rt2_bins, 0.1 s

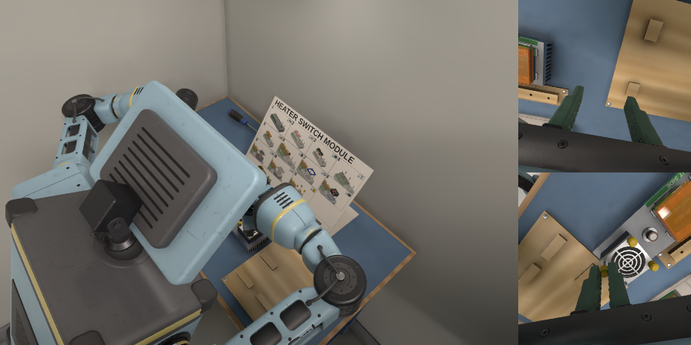R 418 14 110, 0 0 -100, 52 85 0, 11. L 445 355 127, 1 -1 -100, 2 100 -1, 55. Base. Camera 90 -377 973, 43 48 -76, 77 -64 4

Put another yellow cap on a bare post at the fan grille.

0 128 128 125 130 129 126 255 128 128 128 128 128 128 127 128 128 128
